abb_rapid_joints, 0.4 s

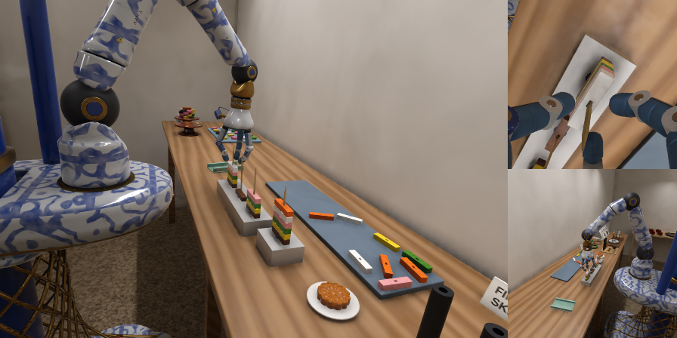R joints -14 20 3 118 0 46 17, 421 116 129, -6 0 -100, 100 1 -6, 34, tips 0 -25 146, 21 13 146, -21 13 146. Torso joints 527. Base. Camera 168 -730 383, 34 89 -31, 94 -33 7
MoveAbsJ [-14.2,19.5,3.2,117.7,0.1,46.1,16.7], vmax, fine, tool0;
g_MoveTo 33.6;
Set_thumb [0.0,-25.2,146.4];
Set_index [20.8,12.6,146.2];
Set_middle [-21.4,12.9,145.7];
Set_torso [526.9];
Set_base [0.0,0.0,0.0];

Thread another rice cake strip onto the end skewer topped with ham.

MoveAbsJ [-8.9,16.3,3.2,108.6,-0.6,57.7,2.1], vmax, fine, tool0;
g_MoveTo 34.0;
Set_thumb [0.0,-25.7,146.4];
Set_index [21.9,12.2,146.2];
Set_middle [-21.4,12.3,146.7];
Set_base [0.0,-0.1,0.0];
